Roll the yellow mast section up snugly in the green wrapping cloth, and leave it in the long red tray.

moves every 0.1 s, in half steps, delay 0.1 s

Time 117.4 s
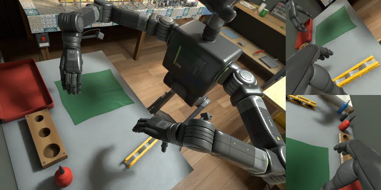C547 R465634374500600500521500402096t515488623i521606624m504606625r487607622l472604602e475600471 L544634320500600500570500429096t515512623i521394624m504394625r487393622l472396602e633602292

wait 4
L502496500
hold
hold
hold
Rt500504501i500496501m500496500r500496500l500497502 L501510502t500496501i500504501m500504500r500505500l500503502
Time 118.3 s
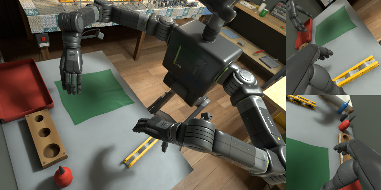C547 R465634374500600500521500402096t515488623i521606624m504606625r487607622l472604602e475600471 L544634320500600500570500429096t515512623i521394624m504394625r487393622l472396602e633602292

R501498502t500510501i500490501m500490500r500490500l500493504 L501524502t500490501i500510501m500510500r500510500l500507504
Rt500510501i500488501m500488500r500488500l500491504 L503536503t500490501i500512501m500512500r500512500l500509504
R501498502500502500500t500512500i500488500m500488500r500488500l501491504 L502540500500502500500t500488500i500512500m500512500r500512500l501509504
Rt500512500i500489500m500488500r500488500l501492503 L502538500t500488500i500511500m500512500r500512500l501508503
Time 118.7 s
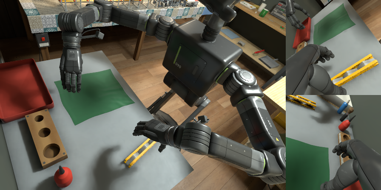C547 R465634374500600500521500402082t515498624i521594626m504595625r488596622l472596606e475600471 L544640320500600500570500429082t515502624i521406626m504405625r488405622l472404606e634604292

Rt500512500i500489500m500488500r500488500l500491502 L501530502t500498500i500500499m500501500r500506500
Rt500505500i500498500m500499500r500494500 L501516502498500500500t500488500i500506500m500504500r500506500l500507501
Rt501517499i500492500m500496500r500495500l500494500 Lt500497500i500502500r500502500l500504501
Rt500503500i500497500m500496500 Lt500496500i500505500m500505500r500503500l500503500
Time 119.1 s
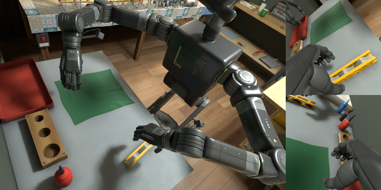C547 R465634374500600500520500402060t515510624i521584626m504586625r488584622l472586609e475600471 L544645320500600500570499428063t515491625i521414625m504412625r488414622l473413609e634607293

Rt500510499i500494499 Lt500496500i500503500m500502500
Rt499496500i500501500 L502498500t499500500i500502500m500502500
Ri500501500 L500508502500498500500t500493500i500504500m500502500
L499520504t500502500i500499500
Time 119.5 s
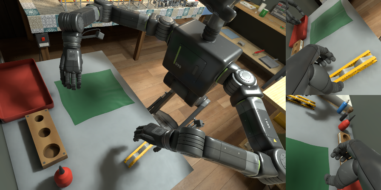C547 R465634374500600500520500402048t515517624i521579625m504581625r488581622l473583609e475600471 L544645320500600499570499428057t515488625i521417625m504415625r488416622l473415609e634607293

L497536505502496500500i500499500
Rt500499500 L494548507501496502500
L497554505
L499548504
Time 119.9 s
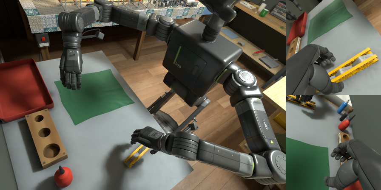C547 R465634374500600500520500402052t515514624i521580625m504581625r488581622l473583609e475600471 L543654321500600500572500430057t515489625i521417625m504416625r488416622l473414609e634610293

L501536502
L502522500500498500500
L502510500
L502502500
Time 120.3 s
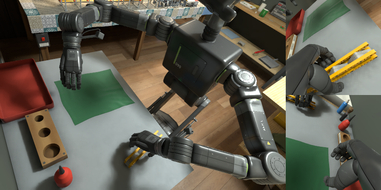C547 R465634374500600500520500402052t515514624i521580625m504581625r488581622l473583609e475600471 L542661321500600500572500431058t515489625i521417625m504417625r488416622l473414609e634614294

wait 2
Lt500495500i500505500m500505500r500505500l500506500
hold
Li500505500m500505500r500505500l500505500
Lt500496500i500505500m500505500r500505500l500505500
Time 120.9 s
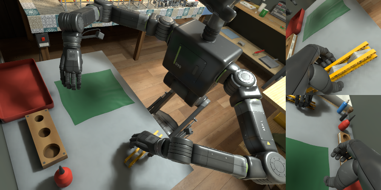C547 R465634374500600500520500402052t515514624i521580625m504581625r488581622l473583609e475600471 L542662321500600500572500431050t515486625i521421625m504421625r488420622l473420609e635614294

Lt500496500i500505500m500505500r500505500l500506500
Lt500496500i500505500m500505500r500505500l500505500
Lt500496500i500505500m500505500r500505500l500505500
Lt500495500i500505500m500505500r500505500l500505500
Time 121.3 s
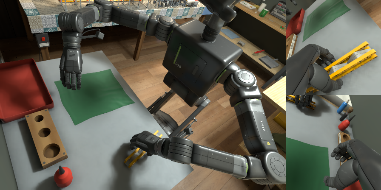C547 R465634374500600500520500402052t515514624i521580625m504581625r488581622l473583609e475600471 L542662321500600500572500431039t515481625i521427625m504427625r488426622l473426609e635614294

Lt500495500i500505500m500505500r500505500l500505500
Lt500495500i500505500m500505500r500505500l500505500
Lt500495500i500505500m500505500r500505500l500505500
Lt500495499i500502499m500501499r500506500l500504500
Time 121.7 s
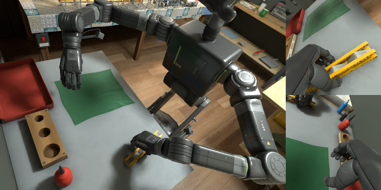C547 R465634374500600500520500402052t515514624i521580625m504581625r488581622l473583609e475600471 L542662321500600500572500431030t515477625i521432626m504432626r488432622l473432609e635614294

Lt501484496i500506498m500503498r500502499
Lt502474492i500511497m500505498r500503499l500501500
Lt502471490i500514496m500506498r500504499
Li499515496m500508498r500503499l500501500
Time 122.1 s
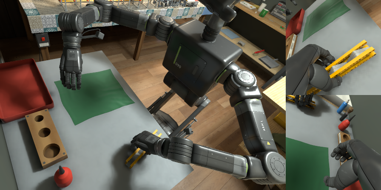C547 R465634374500600500520500402052t515514624i521580625m504581625r488581622l473583609e475600471 L542662321500600500572500431027t516475624i521433625m504433625r487434622l472435609e634614294

Lt500473491i499516495r501504499
Ll501502500
hold
L500494502500498500500
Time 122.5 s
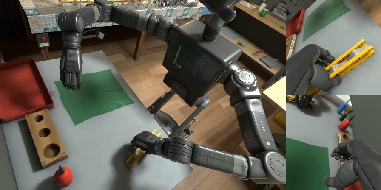C547 R465634374500600500520500402052t515514624i521580625m504581625r488581622l473583609e475600471 L542662321500600500572500431027t517475624i521433625m504433625r488434622l472435609e634614294

L497484505500494500500e497488497
L489470510500488500500
L482458514500478500500
L474454520500468502500
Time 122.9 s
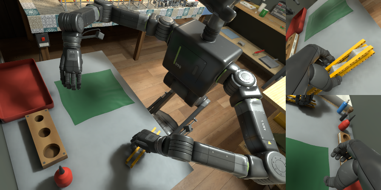C547 R465634374500600500520500402052t515514624i521580625m504581625r488581622l473583609e475600471 L541659322500600500575500434027t517475624i521433625m504433625r488434622l473436609e634612293

L464458526500458502500
L459470533500450500500t499473491
L454486536500444500500
L452496535500440500500
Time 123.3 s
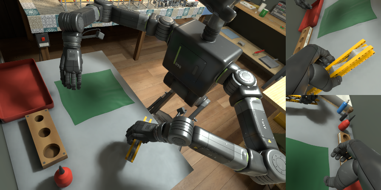C547 R465634374500600500520500402052t515514624i521580625m504581625r488581622l473583609e475600471 L533651328500600500593500463027t517475624i521433625m504433625r488434622l473436609e627609293

L451498537500438500500
L451498537500440500500t498474491
L451500537500440502500e413502519
L449500537500440502500
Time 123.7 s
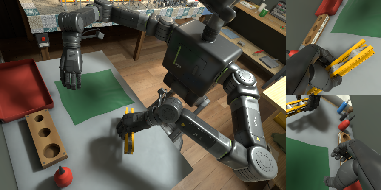C547 R465634374500600500520500402052t515514624i521580625m504581625r488581622l473583609e475600471 L522651336500600500600500507027t516475624i521433625m504433625r488434622l473436609e610609295

L449500537500438500500
L454500534500442500500
R502498500 L462500529500450500500
L471498524498462500500
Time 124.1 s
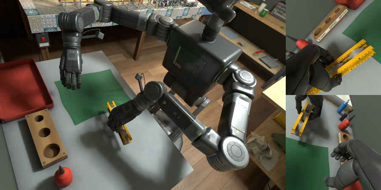C547 R465634374500600500520500402052t515514624i521580625m504581625r488581622l473583609e475600471 L512651342500600500590500544027t516475624i521433625m504433625r488434622l473436609e595610301

L481498516498472500500
L490498508500484500500
Lt497474491r500504499
L502498500
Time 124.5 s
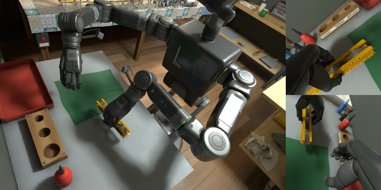C547 R465634375500600500520500402052t515514624i521580625m504581625r488581622l473583609e475600471 L507651346500600500578500563027t516475624i521433625m504433625r488434622l473436609e584611307

hold
hold
B500496498
B499486492
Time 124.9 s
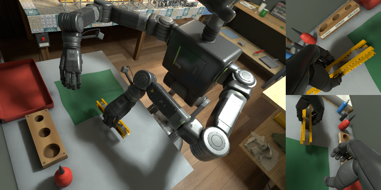C547 R465634375500600500520500402052t515514624i521580625m504581625r488581622l473583609e475600472 L507651346500600500578500562027t515475624i521433625m504434625r487434622l472435609e584611308

B498472483
B496460476
L495496511498500500500 B495452472
B495450470
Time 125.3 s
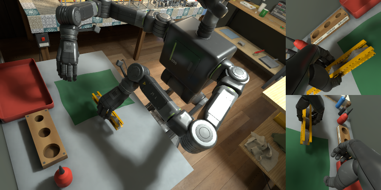C547 R455634393500600500514500401052t515514624i521580625m504581625r488581622l473583609e469600493 L495652362500600500582500558027t515475624i521433625m504434625r487434622l472435609e567611323

B496453472
B497462477
B498474484
B499488493
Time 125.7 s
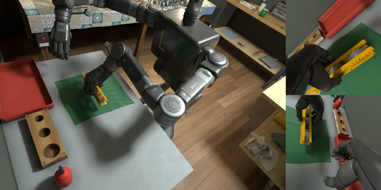C547 R441634421501600500507500400052t515514624i521580625m504581625r488581622l473583609e464600516 L479651387500600499586500551027t515475624i521433625m504434625r487434622l472435609e550611338

L506498493
hold
hold
hold
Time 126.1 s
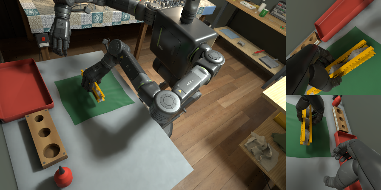C547 R441634421500600500506500400052t515514624i521580625m504581625r488581622l473583609e464600516 L479651387500600500586500551027t515475624i521433625m504434625r487434622l472435609e550611339

hold
hold
hold
hold
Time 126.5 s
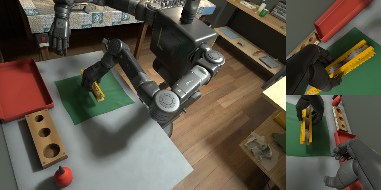C547 R440634423500600500506500400052t515514624i521580625m504581625r488581622l473583609e464600517 L478651389500600500586500551027t515475624i521433625m504434625r487434622l472435609e549611339

L504504499
R502498500 L504510499500498500500
L507522498
L509530496500498500500t497474491l501502499
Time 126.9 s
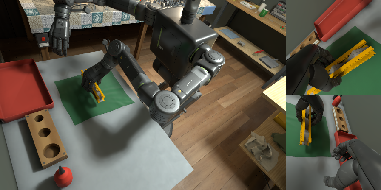C547 R440634422500600500506500400052t515514624i521580625m504581625r488581622l473583609e464600517 L478653388500600500586500551027t515475624i521433625m504434625r487434622l472435609e549612339

L509532496
L505526495
L503520497
L502512499l500501500
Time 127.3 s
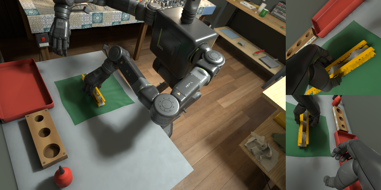C547 R440634422500600500506500400052t515514624i521580625m504581625r488581622l473583609e464600517 L479659388500600500585500552027t515475624i521433625m504434625r487434622l473435609e551616339

L502506500
hold
hold
hold
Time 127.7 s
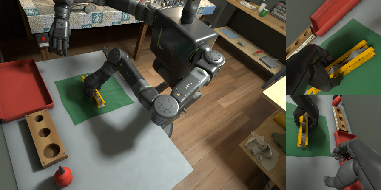C547 R440634422500600500506500400052t515514624i521580625m504581625r488581622l473583609e464600517 L479661387500600500585500552027t515475624i521433625m504434625r487434622l472435609e551617339

Lt498486497i500507498m501504499r500502499
Lt500501500i500501500m500501500r500501500l500501500
Li500499500m500499500r500499500l500499500
Lt500501500i500498500m500498500r500498500l500498500
Lt500501500i500497500m500497500r500497500l500496500
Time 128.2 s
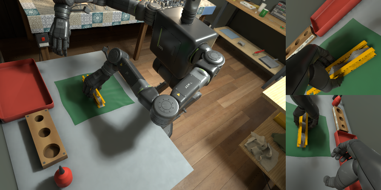C547 R440634422500600500506500400052t515514624i521580625m504581625r488581622l473583609e464600517 L479661387500600500585500552030t515478625i521432625m504433625r487434622l472435609e551617339

Lt500502500i500497500m500497500r500497500l500496500
Lt500507500i500492500m500491500r500490500l500487500
Lt500509500i500490500m500489500r500488500l500486500
Lt500507500l501489500
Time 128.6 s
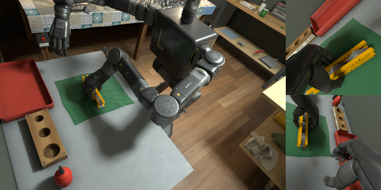C547 R440634422500600500506500400052t515514624i521580625m504581625r488581622l473583609e464600517 L479661387500600500585500552041t515482625i521426625m504426626r487426622l472425609e551617339

Lt500503500
hold
hold
R502498499 L502492499
R503500495500498500500 L502482499
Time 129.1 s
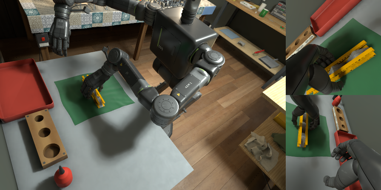C547 R440634422500600500506500400052t515514624i521580625m504581625r488581622l473583609e464600517 L479661387500600500585500552052t515487625i521420625m504420626r487420622l473417609e551617339

R503504486500494500500 L502468499
R503508478500490500500 L501454496502504500500e500472494
R504512470500486500500 L497450487502514500500
R503516464500482500500 L494456476500530502500
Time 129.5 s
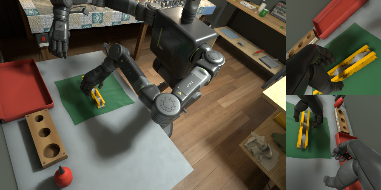C547 R440636418501600500513500401052t515514624i521580625m504581625r488581622l473583609e463601512 L479653386500600500588500548052t515487625i521420625m504420626r487420622l473417609e552612337

R504520460500480502500 L490474465500546500500
R505520456500480502500 L488488451500558500500
R506518454500480500500 L483496444502566500500
R504520453500478500500 L483500444502570500500
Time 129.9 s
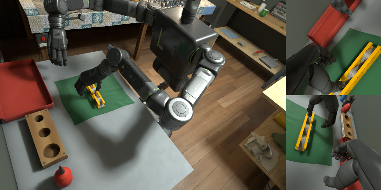C547 R441641409500600500528500404052t515514624i521580625m504581625r488581622l473583609e461604501 L476650377501600500599499510052t515487625i521420625m504420626r487420622l473417609e561610330

R503520455500478502500 L481500444502570500500
R503520455500480502500 L482502442501570502500
R503520455500480500500 L482500442500570502500
R503520455500478500500 L482500442500570502500
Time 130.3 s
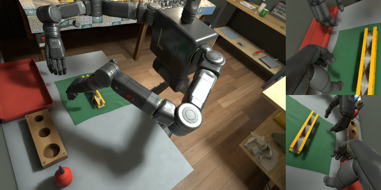C547 R441645400500600500541500409052t515514624i521580625m504581625r488581622l473583609e460606492 L472650366501600500594499466052t515487625i521420625m504420626r487420622l473417609e566610327

R505520458500478500500 L481498446501568502500
R504518462500482502500 L486500451500564500500
R504514470500486502500 L489500464500552500500
R503508480500490500500 L492498475500536502500
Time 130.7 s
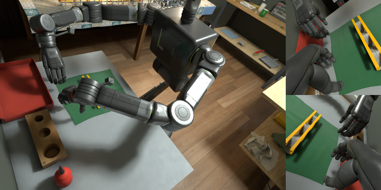C547 R441650391500600500555500416052t515514624i521580625m504581625r488581622l473583609e462608476 L468651354501600501565500424052t515487625i521420625m504420626r487420622l473417609e557611333

R503502488500494500500 L497498487500520502500
hold
L502498500498502500500
R501498502
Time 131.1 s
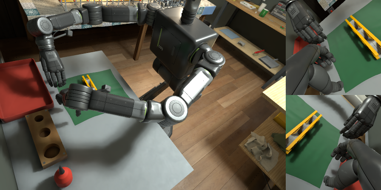C547 R441651389500600500557500418052t515514624i521580625m504581625r488581622l473583609e463608474 L467651352500600501557500418052t515487625i521420625m504420626r487420622l473417609e554611335

hold
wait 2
R501498502
hold
hold
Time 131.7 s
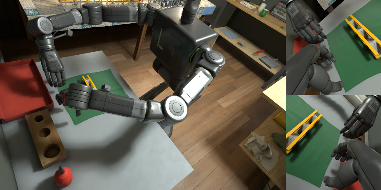C547 R441651389500600500557500418052t515514624i521580625m504581625r488581622l473583609e463608474 L467651352501600500557500418052t515487625i521420625m504420626r487420622l473417609e554610335

hold
R502504500 L502502500
R503514503 L500514500
R505526503 L500528502500498500500
R505536503 L497538503500496502500
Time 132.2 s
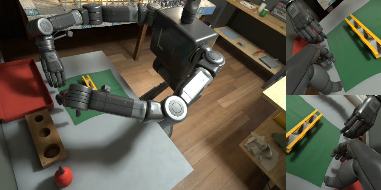C547 R441653390500600500557500418052t515514624i521580625m504581625r488581622l473583609e463610474 L467653352501600500558500418052t515487625i521420625m504420626r487420622l473417609e554612335

R505538503 L497538503
R503532503 L500530502
R504520501 L500520502500498500500
R504512501 L501512502
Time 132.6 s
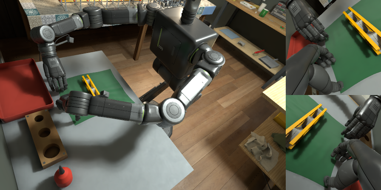C547 R442661390500600500557500418052t515514624i521580625m504581625r488581622l473583609e463614475 L466661353500600500559500419052t515487625i521420625m504420626r487420622l473417609e554616336

R502506500 L501506502
R502504500 L502504500
R502504500 L502504500
R501506502 L502506500
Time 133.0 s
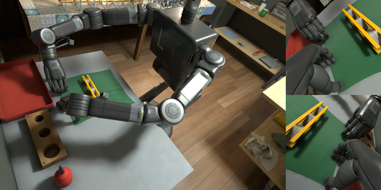C547 R442662390500600500557500418052t515513624i521580625m504580625r488581622l473583609e463614475 L466662353500600500560500420052t515487625i521420625m504420625r487420622l473417609e554616336

R501506502500500500500
L502508500t500499500
hold
L502506500
Rt501500501
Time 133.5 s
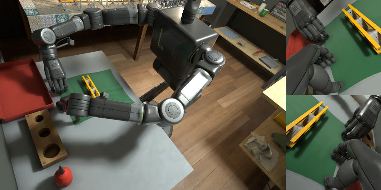C547 R442663390500600500557500418052t515513624i521580625m504580625r488581622l473583609e464614474 L466663353500600500560500420053t515488625i521420625m504420625r487420622l473417609e554617337

Lm500499500
Lt500498499
Rt501500500
Lt500497500
R502506500500500500500t500505500i500495500m500495500r500495500l500494500 Lt500494500i500505500m500504500r500505500l500504500
R502506499502500500500 L501506502
R504506499i500495500r500495500l500494500 L499506504r500505500l500504500
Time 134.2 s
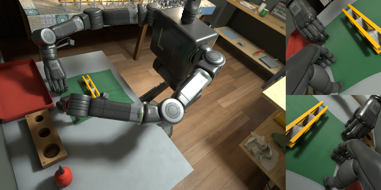C547 R442662389499600500557501418050t515513625i521577625m504578625r488577622l473579609e464614474 L466663353500600500560500420049t515487624i521422625m504422625r487423622l473421609e554617337

R504506499502500500500i500495500m500495500r500495500l500494500 Lt500495500i500505500m500504500r500506500l500504500
Rt500505499i500495500m500495500r500495500l500494500 L500506502t500499500i500505500m500504500l500504500
R502506500t500506499i500495500r500495500l500494500 L499504504m500504500r500506500l500504500
R502506500t500505500i500494500m500495500r500495500l500495500 Lt500499500i500505500m500504500r500506500l500504500
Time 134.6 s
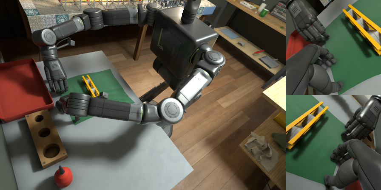C547 R443662388499600500557501418040t515519624i521573626m504574625r488571622l473571609e464614473 L465663354500600501560501420047t515488624i521426625m504426625r487429622l473425609e553617337

R502506500t500504500i500494500m500495500r500495500l500495500 L501506502i500505500m500504500r500506500l500504500
Rt500504500i500494500m500495500r500495500l500495500 L500506502i500505500m500504500r500506500l500505500
R501506502t500505500i500493500m500495500r500495500l500496500 L499506504498500500500i500506500m500504500r500506500l500505500
R501506502t500505500i500493499m500495500r500495500l500495500 Li500506499m500504500r500506500l500505500
